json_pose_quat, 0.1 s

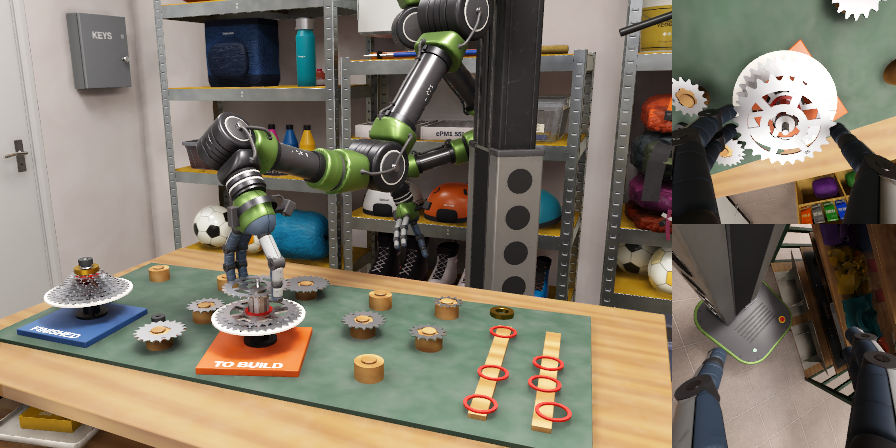R 92 -142 844, -4 56 -82, 63 66 42, 126, tips 0 -75 146, 12 74 147, -12 74 147. L 500 611 1022, 0 0 -100, -59 81 0, 101, tips 0 60 145, 12 -59 146, -12 -59 146. Base. Camera 427 1541 1352, -6 -97 -24, -100 7 -2
{"right": {"position": [0.092, -0.142, 0.844], "rotation": [0.118, -0.314, -0.902, -0.272], "gripper": 0.126, "thumb": [0.000, -0.075, 0.146], "index": [0.012, 0.074, 0.147], "middle": [-0.012, 0.074, 0.147]}, "left": {"position": [0.500, 0.611, 1.022], "rotation": [0.001, -0.309, 0.951, -0.002], "gripper": 0.101, "thumb": [0.000, 0.060, 0.145], "index": [0.012, -0.059, 0.146], "middle": [-0.012, -0.059, 0.146]}, "base": [0.000, 0.000, 0.000]}

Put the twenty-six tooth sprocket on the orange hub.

{"left": {"position": [0.499, 0.612, 1.020], "rotation": [0.002, -0.309, 0.951, -0.002], "gripper": 0.087, "thumb": [0.000, 0.052, 0.146], "index": [0.012, -0.051, 0.147], "middle": [-0.012, -0.055, 0.147]}}
